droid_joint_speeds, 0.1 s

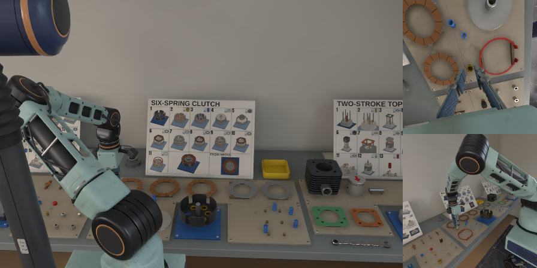R joints -64 54 -59 105 57 57 68, 484 178 52, 0 0 -100, -100 -2 0, 27. Torso joints 363. Base. Camera -544 -196 824, 88 7 -47, 7 -100 -2

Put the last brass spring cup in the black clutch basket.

[0.11, 0.06, 0.09, 0.04, 0.08, -0.10, -0.12, 0.76, -0.001, 0.000, 0.000, 0.00]
